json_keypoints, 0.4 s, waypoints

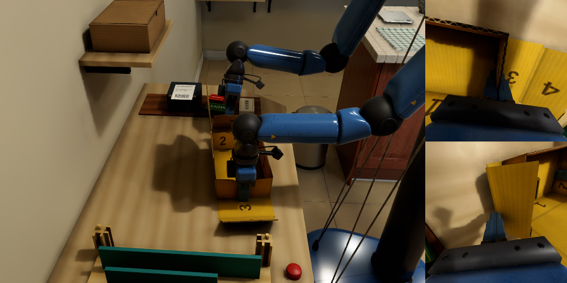R 558 -172 73, 20 40 -89, 9 90 43, 0. L 571 131 15, 0 0 -100, 11 99 0, 6. Base. Camera 771 907 755, -12 -81 -57, -99 15 0
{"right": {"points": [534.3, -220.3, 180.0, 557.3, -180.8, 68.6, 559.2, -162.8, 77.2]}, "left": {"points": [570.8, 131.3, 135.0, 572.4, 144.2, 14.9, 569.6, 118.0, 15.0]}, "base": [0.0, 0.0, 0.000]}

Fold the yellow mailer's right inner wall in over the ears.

{"right": {"points": [505.4, -165.3, 187.0, 558.1, -152.0, 76.7, 563.0, -102.7, 98.2]}, "left": {"points": [569.0, 131.4, 122.7, 570.1, 141.3, 2.7, 567.9, 121.4, 2.6]}, "base": [0.0, 0.1, 0.000]}
